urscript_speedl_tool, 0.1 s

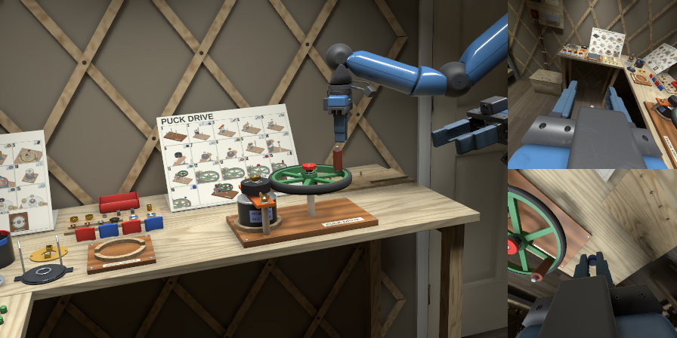R 226 333 1521, 0 100 0, 38 0 93, 17. L 329 224 930, -94 20 -29, -30 0 95, 56. Base. Camera 531, -2 26 97, 100 7 0

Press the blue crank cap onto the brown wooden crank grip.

speedl(in_tool([-0.037, -0.218, -0.058, 0.00, 0.00, 0.00]), a=5) # right
rq_move(255) # right
speedl(in_tool([0.000, 0.000, 0.000, 0.00, 0.00, 0.00]), a=5) # left
rq_move(103) # left
set_base([0.000, 0.000, 0.00])
